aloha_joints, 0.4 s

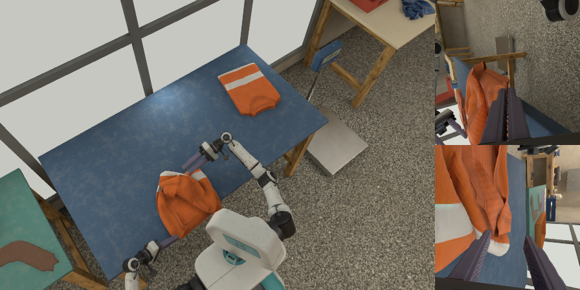R joints 51 29 -28 65 -73 84 -151, 577 -104 109, 4 93 -36, 20 35 92, 55. L joints -5 53 -7 121 -74 66 -152, 340 134 22, 7 -88 -47, -9 47 -88, 3. Torso joints 277. Base. Camera -87 248 1684, 38 -31 -87, -59 -80 3
[-0.090, 0.932, -0.118, 2.108, -1.285, 1.157, -2.656, 0.02, 0.890, 0.502, -0.490, 1.129, -1.270, 1.473, -2.640, 0.43, 0.277, 0.000, 0.000, 0.000]

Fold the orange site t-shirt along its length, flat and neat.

[-0.090, 0.933, -0.118, 2.108, -1.285, 1.157, -2.656, 0.01, 0.880, 0.487, -0.502, 1.139, -1.291, 1.441, -2.640, 0.43, 0.277, 0.000, 0.000, 0.000]
